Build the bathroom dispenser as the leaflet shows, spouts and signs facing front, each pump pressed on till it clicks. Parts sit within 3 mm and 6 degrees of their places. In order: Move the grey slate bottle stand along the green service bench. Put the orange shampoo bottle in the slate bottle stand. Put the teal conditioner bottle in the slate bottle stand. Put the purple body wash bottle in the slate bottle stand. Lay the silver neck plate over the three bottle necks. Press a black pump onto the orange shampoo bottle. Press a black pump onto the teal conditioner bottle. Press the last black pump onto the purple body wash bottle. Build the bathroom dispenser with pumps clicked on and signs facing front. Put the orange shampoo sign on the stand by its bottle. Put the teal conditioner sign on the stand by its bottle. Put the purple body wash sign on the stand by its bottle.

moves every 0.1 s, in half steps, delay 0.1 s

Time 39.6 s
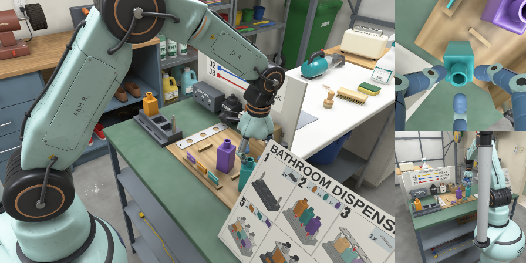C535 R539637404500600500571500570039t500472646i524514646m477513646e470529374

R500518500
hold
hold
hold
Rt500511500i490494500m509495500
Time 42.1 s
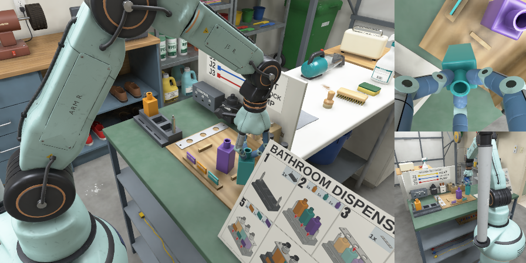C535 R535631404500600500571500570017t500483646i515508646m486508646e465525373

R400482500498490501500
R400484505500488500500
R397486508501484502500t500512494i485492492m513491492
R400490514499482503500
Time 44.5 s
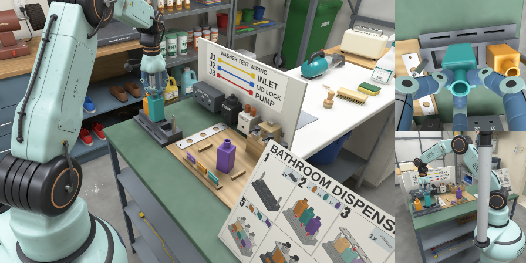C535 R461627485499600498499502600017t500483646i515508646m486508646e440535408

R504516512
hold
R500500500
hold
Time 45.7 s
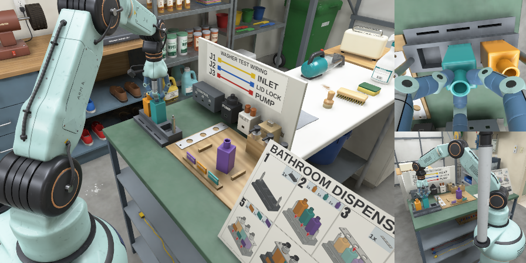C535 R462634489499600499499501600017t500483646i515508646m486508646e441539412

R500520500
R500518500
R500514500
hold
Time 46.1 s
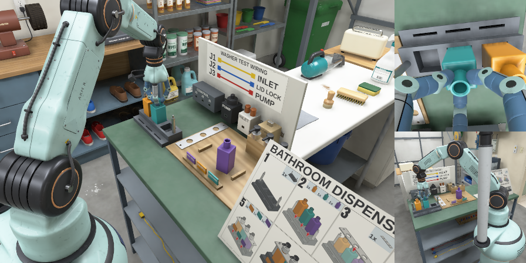C535 R462639489499600499499501600017t500483646i515508646m486508646e441540414

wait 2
R500500500t500506497i492496496m507495496
Rt500501500i499500500m501500500
Rt500498500i502501500m498501500
Rt500496500i503502500m497502500
Rt500491500i508504500m492504500
Rt500492500i507504500m492504500
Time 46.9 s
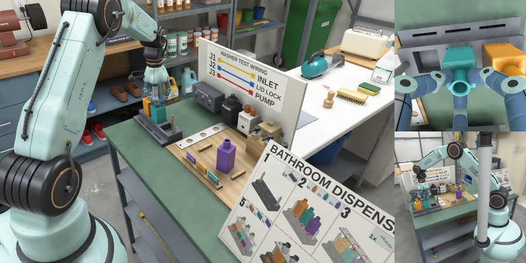C535 R462639489499600499499501600022t500481646i517510646m484510646e441541414

hold
hold
R502488499
R502466499
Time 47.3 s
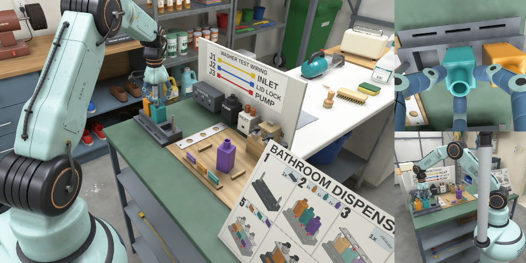C535 R462639489499600499499501600038t500473646i523513646m476513646e441541414

R511452490500498500500
R527452473
R545462456500494500500
R561474439500490500500
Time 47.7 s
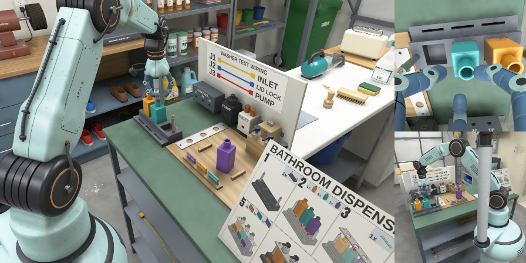C535 R463632488499600499498501600039t500473646i524513646m476514646e441537410

R570484430500486500500
R574492428500484500500
R573500431500482500500
R572504429499480498500
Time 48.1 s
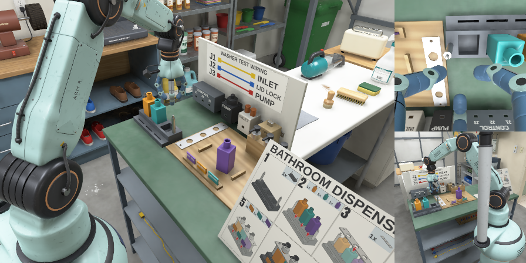C535 R477627474499600500490500599039t500473646i524513646m476514646e446530399

R572506429499480498500
R572508429500480500500
R575508430500480500500
R572510429499482498500
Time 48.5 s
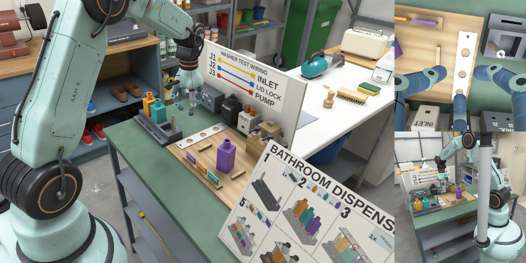C535 R495628456499600500473499596039t500473646i524513646m476514646e451527392

R570510430499484498500
R574510428499484498500
R571510432499488498500
R567510436499492498500
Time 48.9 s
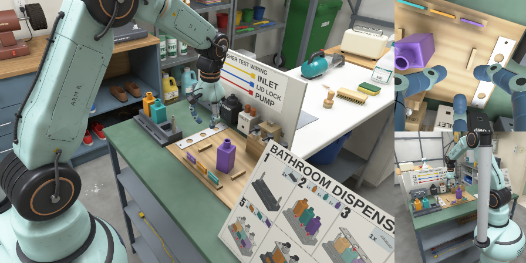C535 R509630442500600501462499592039t500473646i524513646m476514646e457526386

R553506449
R538504464
R522504478
R509502491500500500500
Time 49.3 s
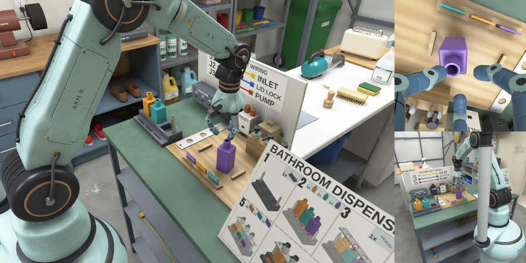C535 R523631428500600501457500590039t500473646i524513646m476514646e462527382

hold
hold
R500518500500502500500
R499534498500504500500
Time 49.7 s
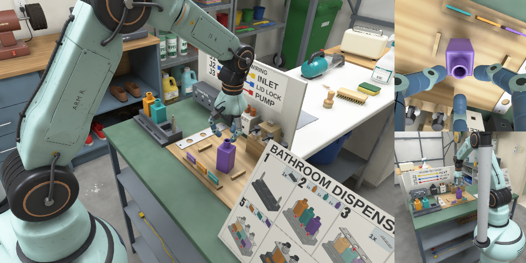C535 R524632427500600501457500590039t500473646i524513646m476514646e463527382

R499536498
R499530498
R500518500
R500506500
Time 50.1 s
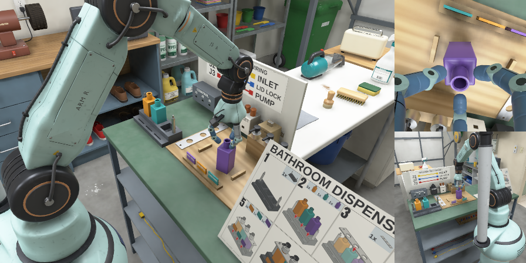C535 R524639427500600500458500591039t500473646i524513646m476514646e465529383

hold
hold
Rt500505500i496498500m504498500
Rt500511500i491495500m509495500
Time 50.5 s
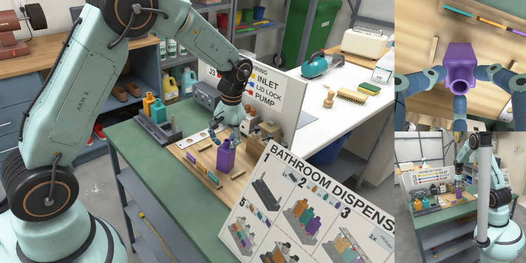C535 R524640427500600501458500591039t500473646i524513646m476513646e465530384

Rm509495500
Rt500505498i493496497m506497497
Rt500511495i485491492m515492493
Rt500516492i480488488m519489489
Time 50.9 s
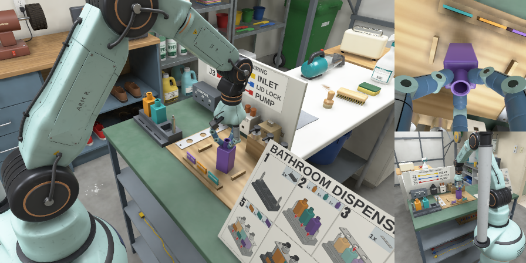C535 R524640427500600501458500591020t500482646i516509646m484509645e465530384

R500498500t500516492
R500488500t500512494i484490491m514493492
R500476500
R500470500i485490491m515493492
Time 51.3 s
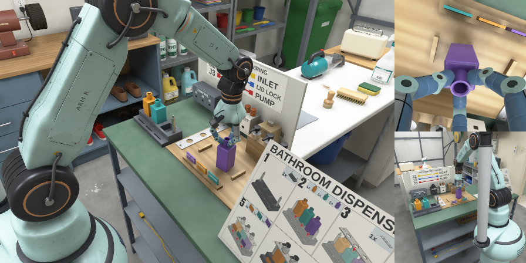C535 R524638427500600501458500591017t500484645i515509645m485507645e465529383

R500474500
R500484500
Rt500513493i483489490m516492491
Rt500515492i481488488m518491489
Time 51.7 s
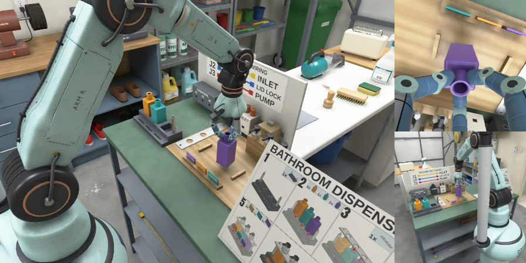C535 R524634427500600501458500591017t500483645i515509645m486508645e463528382

Rt500517491i479486486m521489487
R500496500t500518490i478486485m522489486
R497474504
R491450509
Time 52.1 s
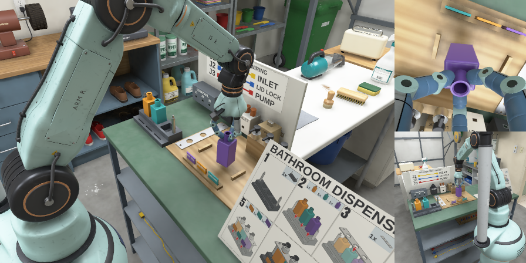C535 R524633427500600501458500591017t500484645i515508645m486507644e463528382

R478434522500502500500
R462430536500504500500
R447440551498506501500
R438454560498508501500
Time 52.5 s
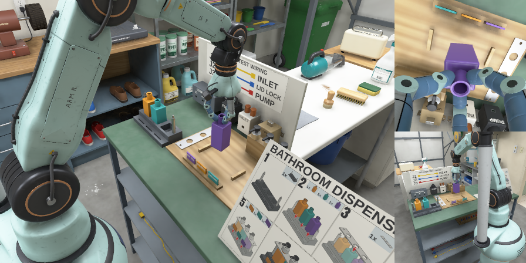C535 R518618433501600501460500592017t500484645i515508645m486508644e457524380

R432466565498510501500
R430476566500512500500
R426484568500512500500
R426488568501512502500
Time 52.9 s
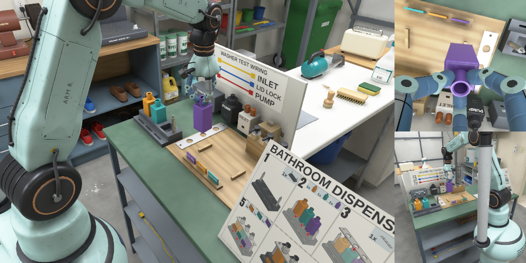C535 R502611447501600499468501595017t500484645i515508645m486508644e450522383

R426492568501512502500
R425492570498512501500
R427492569498510501500
R432494565501508502500
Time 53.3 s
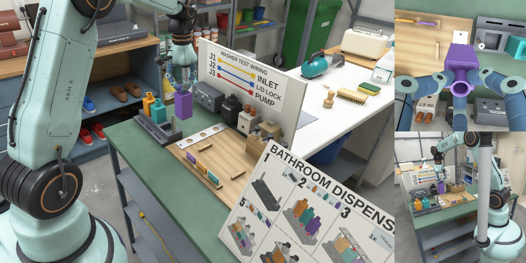C535 R486609463501600498477502597017t500484645i515508645m486508644e446524389

R440494554503506501500
R452500544
R469520528
R482546518
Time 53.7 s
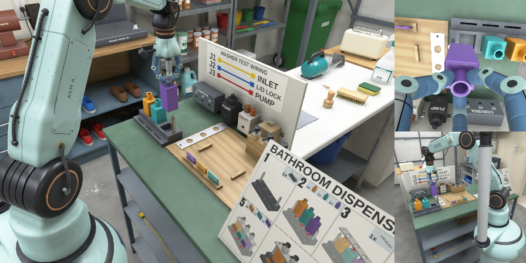C535 R474609474500600499480501598017t500484645i515508645m486508644e442527396

R489572510
R494582505
R496574502
R497556499
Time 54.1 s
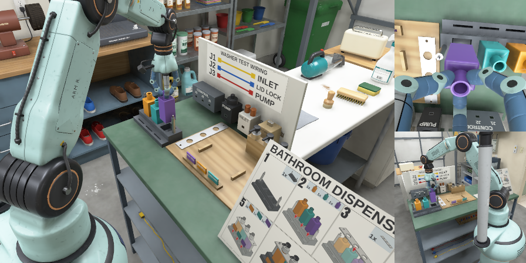C535 R472623476500600499480501598017t500484645i515508645m486508644e443530401

R499532498
R500510500500500500500
Rt500515492i481487488m518490489
Rt500512494i485489491m514493492
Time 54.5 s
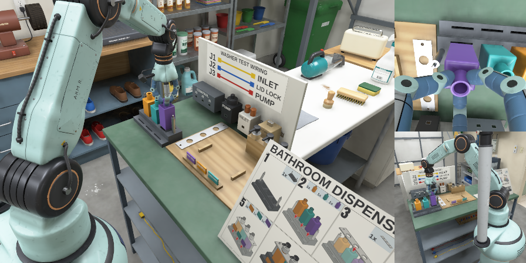C535 R472631476500600499480501598017t500484645i515508645m486508644e444532403

hold
R502502499501498502500
R501506497503496501500
R501508497
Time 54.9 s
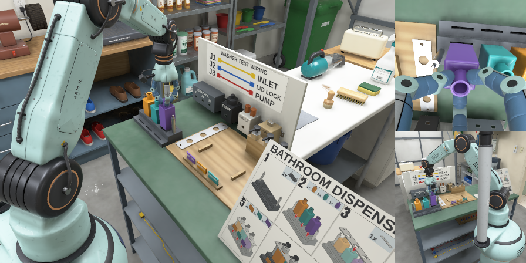C535 R472631476499600499480501598017t500484645i515508645m486508645e444532403

R500510500
R501510502
R500510500
hold
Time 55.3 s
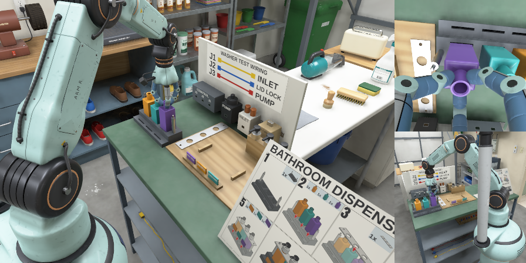C535 R472633476500600500478500598017t500484645i515508645m486508645e444532403

R500502500
hold
hold
R500506500
R500514500
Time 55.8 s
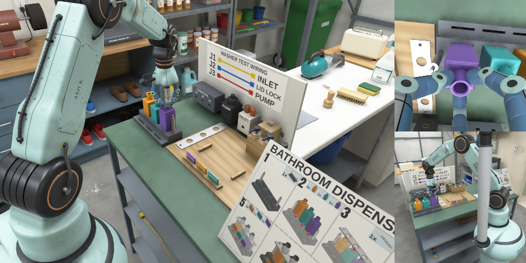C535 R472634476500600500478500598017t500484645i515508645m486508645e444533404

R500518500
R500518500
R499514498
R499512498
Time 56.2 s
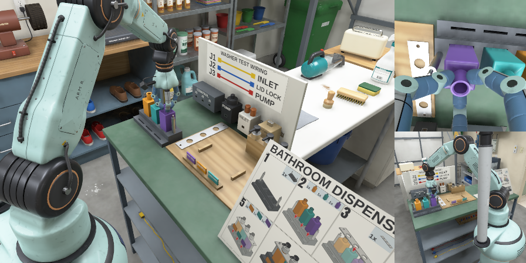C535 R472638476500600500478500598017t500484645i515508645m486508645e445534405

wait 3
Rt500506497i492494496m507496497
Rt500501500i499500500m501500500
Rt500498500i502501500m498501500
Rt500496500i503502500m497502500
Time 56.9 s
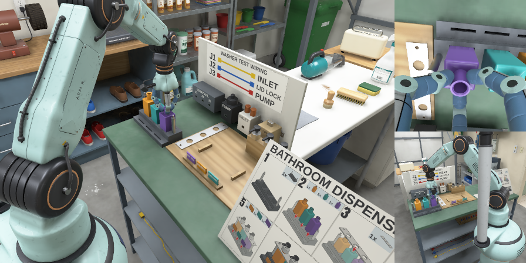C535 R472639476500600500478500598018t500483645i515508645m485508645e445534405

Rt500492500i507503500m493504500
Rt500492501i507504501m493505501
hold
hold
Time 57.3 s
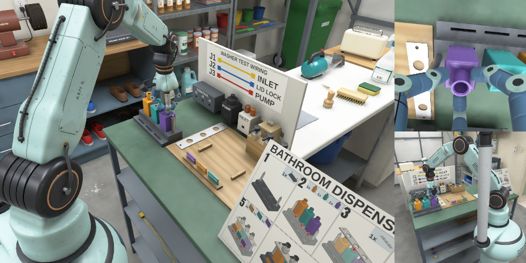C535 R472639476500600500478500598033t500475646i521512646m479512645e445534405

R501488502t500499500
R503462501t500499500
R513450500500496500500
R532454502500490500500
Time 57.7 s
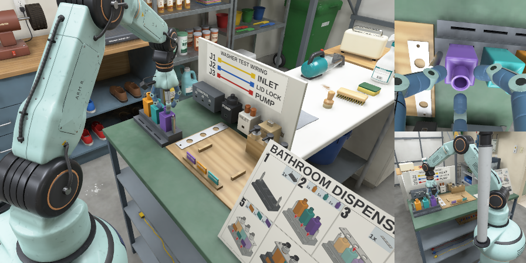C535 R472635476500600500478500598038t500473646i524514647m477513646e444533404

R550472507500480500500
R560494508500470500500
R562508508500466500500
R563518505500464500500
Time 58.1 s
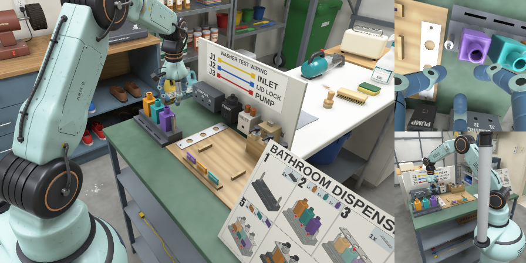C535 R482629477499600500464500593039t500472646i524514647m477514646e448534404

R561534506501466497500
R563554507501470497500
R556574506502478499500
R542588504
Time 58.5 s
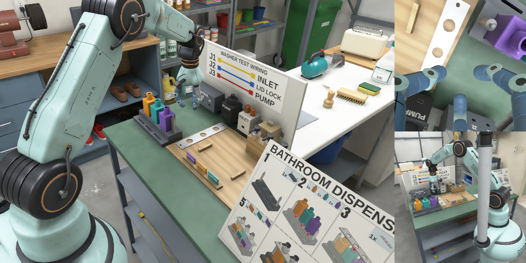C535 R494635478500600500444500583039t500472646i524514647m477514646e456541408

R523584502
R509572500499500498500
R502546499
R500520500
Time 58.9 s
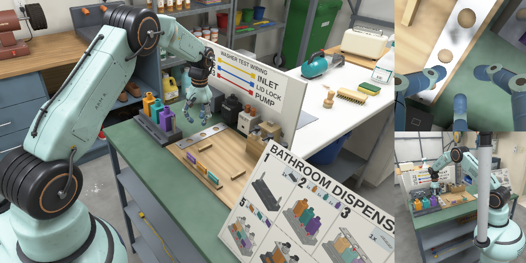C535 R502654479500600500438500578039t500472646i524514647m476514646e462551414

hold
hold
Rt500487500i494496500m506497501
Rt500481502i494497501
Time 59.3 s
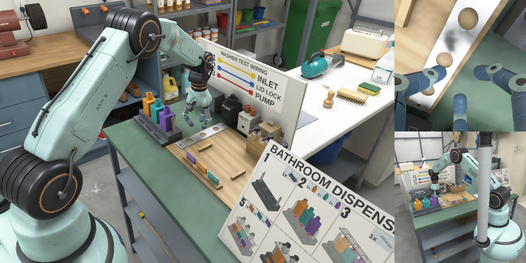C535 R502657479500600500438500578039t500472646i524513647m477514646e462552414

Rt500481502i494497501m506497501
Rt500481500i493496500m506496500
Rt500486498i493496499m507496499
Rm505497499
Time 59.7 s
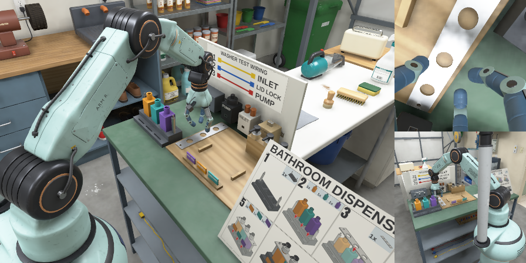C535 R502657479500600500438500579044t500446648i516509647m484509647e462552414

Rt500496499
hold
hold
R501518497
R503534496
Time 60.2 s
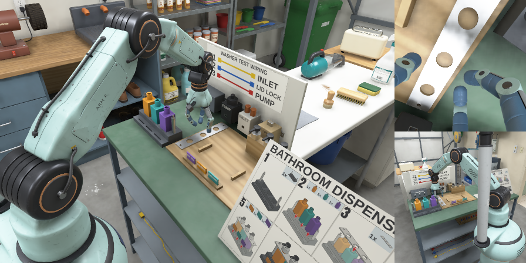C535 R502657479500600500438500579042t500440646i512507646m488507646e462552414

R504538498
R500530500
R499516498
R500506500
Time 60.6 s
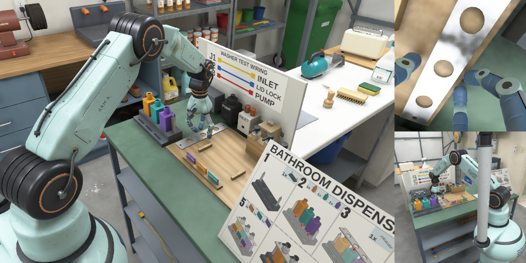C535 R502664478500600500438500579042t500440646i512507646m488507646e463555416

hold
hold
Rt500515500i495497500m505497500
Rt500523500
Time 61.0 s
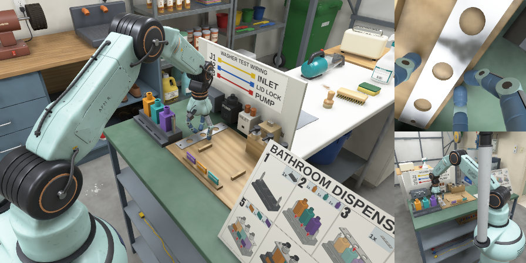C535 R502665478500600500438500579042t500440646i512507646m488507646e463555416

Rt500521500
Rt500520499i497498500m503498500
Rt500521497i497496499m504496500
Rt500522496i496494498m504495499
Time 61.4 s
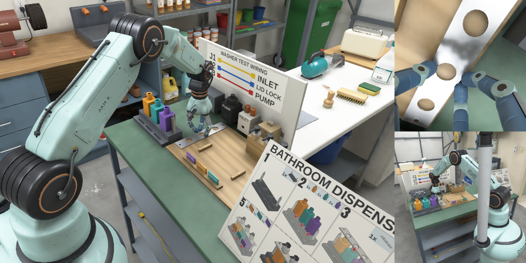C535 R503664478501600500438501579024t500460647i508506647m492506647e463555416

Rt500523494i496491496m504491497
Rt500525492i495487494m504487495
Rt500526490i496484493m502484494
hold
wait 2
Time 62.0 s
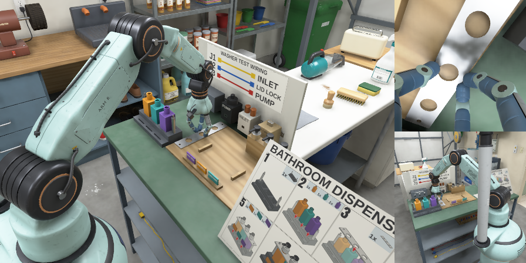C535 R503664478501600500438501578023t500463648i508508648m493508648e463555416

R498496501
R498488501
R500474500
R500468500
R500476500
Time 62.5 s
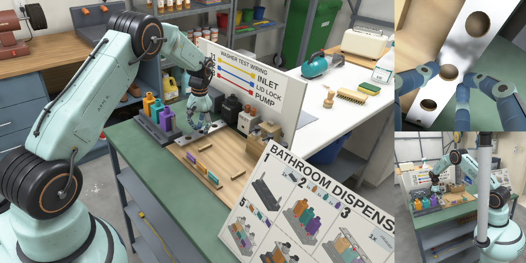C535 R502660478501600500438500579023t500463648i508508648m493508648e463554415

hold
hold
hold
R495476494
R490448489500502500500
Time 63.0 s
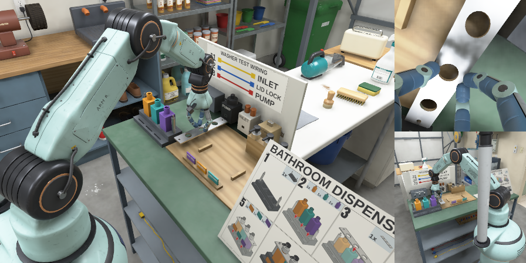C535 R502658478500600500438500579023t500463648i508508648m493508648e462552415

R488424488
R485414492500502500500
R482414500500508500500
R481424507498514501500
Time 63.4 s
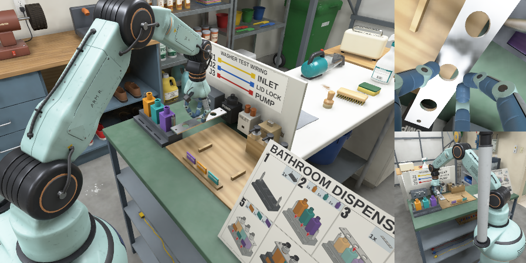C535 R500643476501600501439500579023t500463648i508508648m493508648e458543409

R478444511498522501500
R473460513500530500500
R475474512500534500500
R477484511501534502500
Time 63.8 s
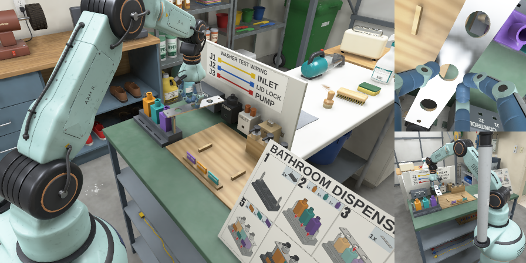C535 R495631478501600500450500587023t500463648i508508648m493508648e454539407

R478492509499534503500
R479494508498534501500
R480496510500534500500
R480496510500534500500
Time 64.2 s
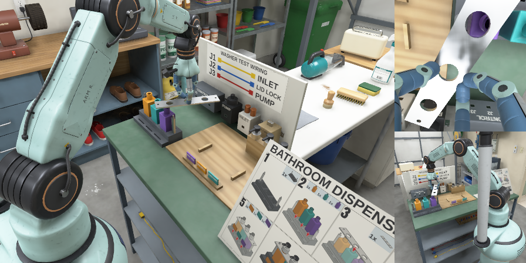C535 R490628480500600500475500597023t500463648i508508648m493508648e452538407

R482496509500534500500
R482496509500534500500
R481496507500532500500
R481496507500532500500
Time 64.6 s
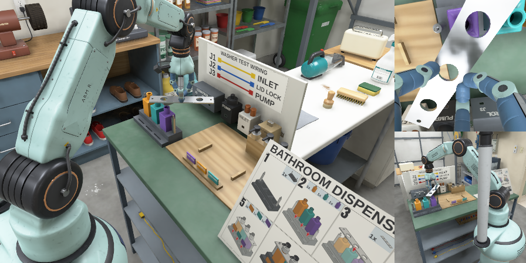C535 R486627482500600500505500600023t500463648i508508648m493508648e450538408

R482496509500534500500
R482494509501534502500
R482496509499534503500
R481496507498534501500
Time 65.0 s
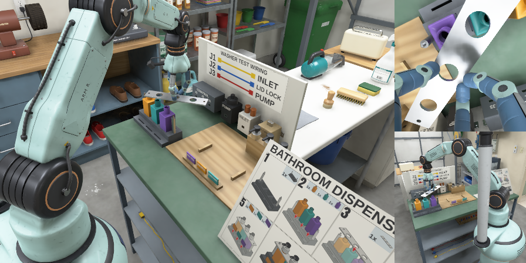C535 R481626484499600501530500595023t500463648i508508648m493508648e448538408

R480498510500534500500
R478496511500534500500
R478498511500534500500
R478498509500534500500
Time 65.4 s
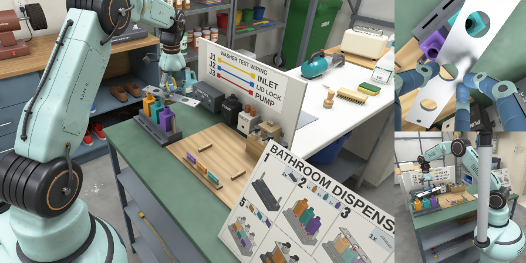C535 R477625486499600500554500584023t500463648i508508648m493508648e447538409

R474500511500534500500
R473502513500532500500
R468508516500526500500
R463516516500518500500
